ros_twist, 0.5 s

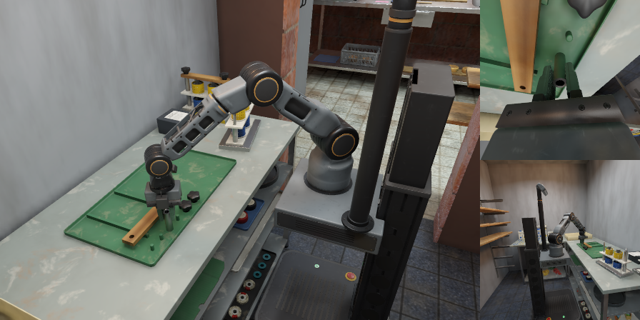R 462 345 866, 0 0 -100, -88 -47 0, 20. Base. Camera -70 985 1575, 35 -76 -55, -92 -40 -2

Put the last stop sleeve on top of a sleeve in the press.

twist: {linear: {x: 0.001, y: -0.017, z: 0.087}, angular: {x: 0.00, y: 0.00, z: 0.00}}
gripper: {position: 0.015}
cmd_vel: {linear: {x: 0.000, y: 0.000}, angular: {z: 0.000}}
